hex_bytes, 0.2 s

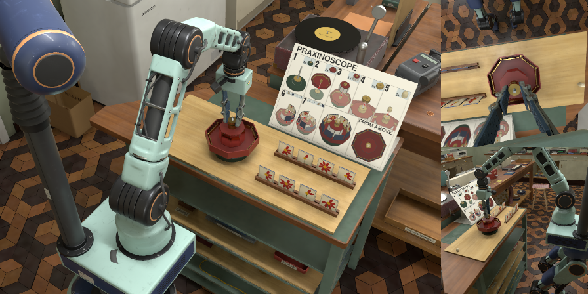R 43 1042 1199, 0 100 0, -90 0 43, 29. Base. Camera 1996, 0 70 71, 100 0 0

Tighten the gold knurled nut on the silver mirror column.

800800800803813CE0FF7800800800
